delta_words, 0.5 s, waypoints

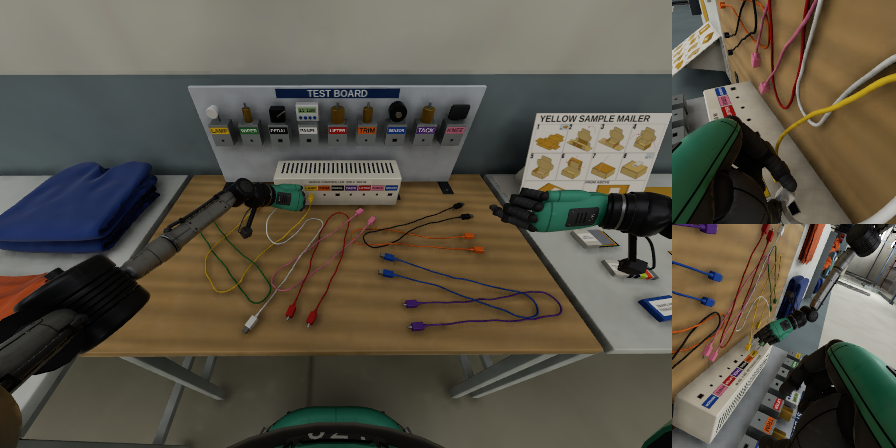R 360 338 376, -30 38 88, -94 6 -34, 25, tips 15 19 125, 15 75 126, 6 43 74, -10 40 66, -21 39 59. L -127 511 584, 3 60 80, -98 -12 14, 0, tips -4 -39 120, 18 -50 122, 6 -45 63, -10 -43 56, -22 -42 51. Base. Head 0 43. Camera 568, 0 73 69, 100 0 0

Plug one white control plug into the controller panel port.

R right 0 open 1t500500500i500500500m500500499r500500500l500500500 L up 1 near 7 ccw 8 tipright 6t520486497i500508497m500500505r500501505l501502505 B500500500
